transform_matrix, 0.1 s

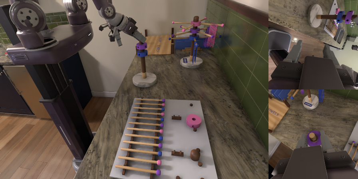R 433 72 268, 58 40 -71, 57 -82 0, 41. L 257 266 203, 37 -67 -64, 12 -65 75, 66. Base. Camera 537 -739 508, -18 80 -57, 98 14 -11
right matrix: 0.582 0.567 0.583 0.433 0.398 -0.824 0.403 0.072 0.709 -0.002 -0.705 0.268; gripper: 0.041
left matrix: 0.920 0.119 0.375 0.257 0.356 -0.655 -0.667 0.266 0.166 0.747 -0.644 0.203; gripper: 0.066
base: 0.000 0.000 0.000

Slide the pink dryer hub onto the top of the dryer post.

right matrix: 0.582 0.567 0.583 0.430 0.398 -0.824 0.403 0.069 0.709 -0.003 -0.705 0.269
left matrix: 0.920 0.119 0.374 0.257 0.356 -0.655 -0.666 0.266 0.166 0.746 -0.645 0.203
